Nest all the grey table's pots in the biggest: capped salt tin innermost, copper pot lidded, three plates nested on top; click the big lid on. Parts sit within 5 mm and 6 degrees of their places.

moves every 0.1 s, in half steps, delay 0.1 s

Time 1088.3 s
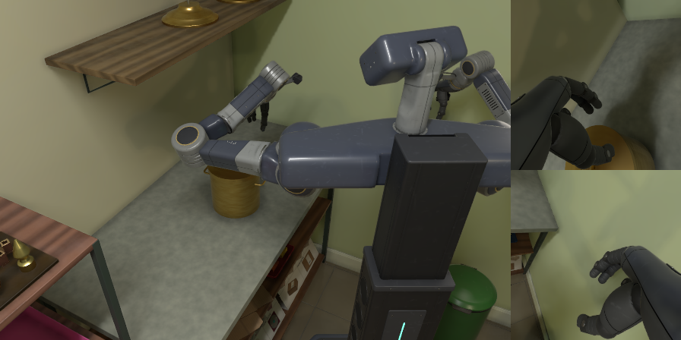C536 R648673565499600500477500597054t515512625i524581625m506581625r490540566l479539559e693666489 L504673556498600501550502414052t515487624i523420626m506420625r490460566l479461560e460649486

L518494513
L504498502
hold
hold
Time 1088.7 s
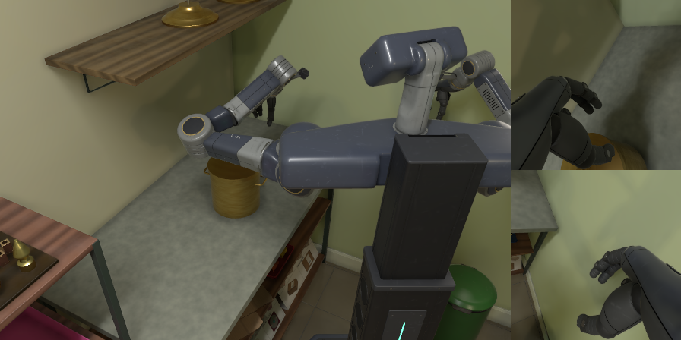C536 R648673565499600500477500597054t515512625i524581625m506581625r490540566l479539559e693666489 L506672558498600501550502414052t515487624i523420626m506420625r490460566l479461560e462647488

hold
hold
hold
hold
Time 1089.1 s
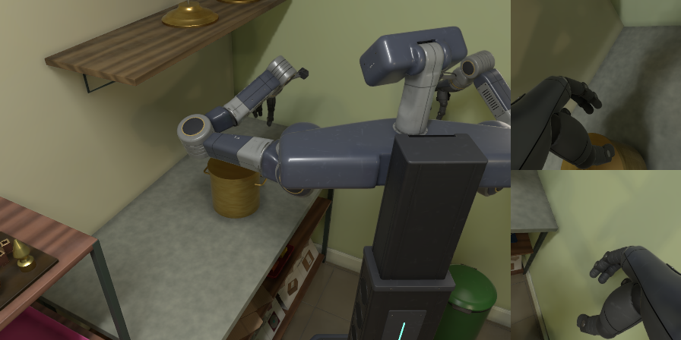C536 R648673565499600500477500597054t515512625i524581625m506581625r490540566l479539559e693666489 L506672558498600502550502414052t515487624i523420626m506420625r490460566l479461560e462648488

hold
hold
hold
hold
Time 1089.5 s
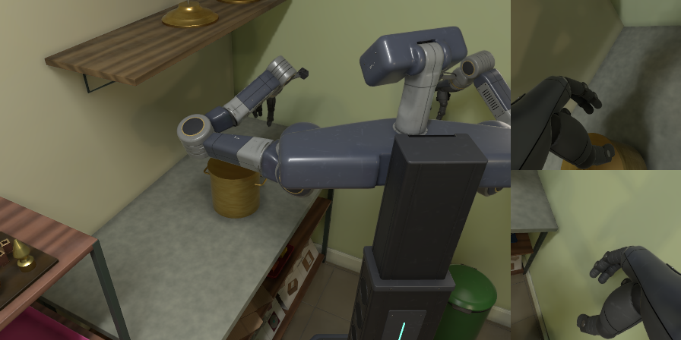C536 R648673565499600500477500597054t515512625i524581625m506581625r490540566l479539559e693666489 L506672558498600502550502414052t515487624i523420626m506420625r490460566l479461560e462648488

done
